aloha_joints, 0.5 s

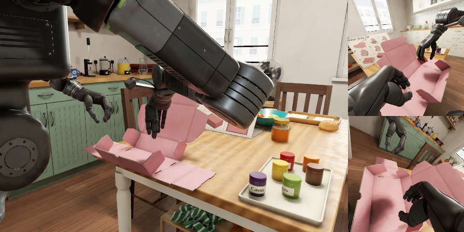R joints 48 32 -69 105 49 -59 12, 415 -17 112, -3 1 -100, 58 81 -1, 33, tips 15 24 124, 21 71 125, 4 73 126, -12 75 122, -27 77 109. L joints 66 71 -101 105 144 -20 -47, 383 209 131, -15 -52 -84, -82 54 -18, 13, tips 15 -33 125, 21 -60 125, 4 -61 125, -12 -61 122, -28 -63 109. Torso joints 352. Base. Camera -186 -553 353, 78 58 -22, 60 -80 1
[1.150, 1.240, -1.763, 1.838, 2.514, -0.343, -0.825, 0.13, 0.015, -0.033, 0.125, 0.021, -0.060, 0.125, 0.004, -0.061, 0.125, -0.012, -0.061, 0.122, -0.028, -0.063, 0.109, 0.832, 0.555, -1.197, 1.838, 0.856, -1.031, 0.215, 0.35, 0.015, 0.024, 0.124, 0.021, 0.071, 0.125, 0.004, 0.073, 0.126, -0.012, 0.075, 0.122, -0.027, 0.077, 0.109, 0.352, 0.000, 0.000, 0.000]

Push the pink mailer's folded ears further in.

[0.887, 1.143, -1.468, 1.733, 2.549, -0.581, -1.243, 0.13, 0.015, -0.032, 0.125, 0.021, -0.060, 0.125, 0.004, -0.061, 0.125, -0.012, -0.061, 0.122, -0.028, -0.063, 0.109, 0.947, 0.574, -1.182, 1.568, 1.456, -1.058, -0.529, 0.37, 0.015, 0.021, 0.124, 0.021, 0.072, 0.125, 0.004, 0.072, 0.126, -0.012, 0.074, 0.122, -0.027, 0.075, 0.109, 0.352, 0.000, 0.000, 0.000]
